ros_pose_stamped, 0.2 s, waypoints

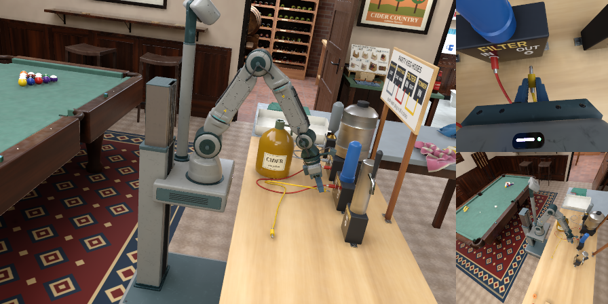R 547 -18 74, 44 -3 -90, -5 -100 1, 15. Base. Camera 254 -1494 797, -7 92 -39, 99 12 11
pose: {position: {x: 0.5473, y: -0.0183, z: 0.0736}, orientation: {x: 0.973, y: -0.024, z: 0.227, w: 0.008}}
gripper: {position: 0.0145}
base: {forward: 0.0000, left: 0.0000, turn_left: 0.000}

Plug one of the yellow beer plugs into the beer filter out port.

pose: {position: {x: 0.5530, y: -0.0161, z: 0.0588}, orientation: {x: 0.970, y: -0.004, z: 0.243, w: 0.002}}
gripper: {position: 0.0000}
